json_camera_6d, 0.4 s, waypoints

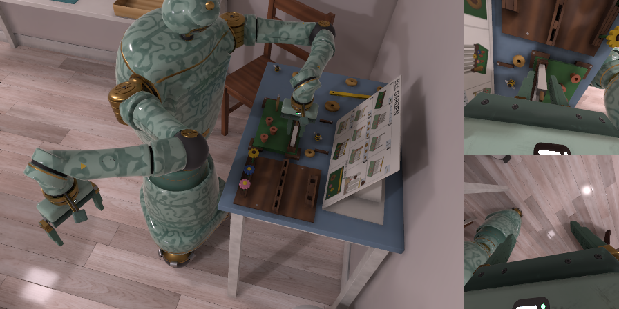R -364 162 917, -3 65 76, -59 60 -53, 110. L 213 -77 1304, -2 65 76, -97 -21 15, 30. Base. Camera 1038, 3 -65 -76
{"right": {"position": [-0.364, 0.162, 0.917], "rotation": [0.805, 0.465, -0.369, -0.593, 0.602, -0.534], "gripper": 0.110}, "left": {"position": [0.213, -0.077, 1.304], "rotation": [-0.253, 0.733, -0.632, -0.967, -0.208, 0.147], "gripper": 0.030}, "base": [0.000, 0.000, 0.000]}

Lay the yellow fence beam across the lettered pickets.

{"right": {"position": [-0.364, 0.162, 0.917], "rotation": [0.805, 0.464, -0.370, -0.593, 0.602, -0.534], "gripper": 0.110}, "left": {"position": [0.226, -0.127, 1.261], "rotation": [-0.295, 0.722, -0.625, -0.955, -0.239, 0.175], "gripper": 0.030}, "base": [0.000, 0.000, 0.000]}
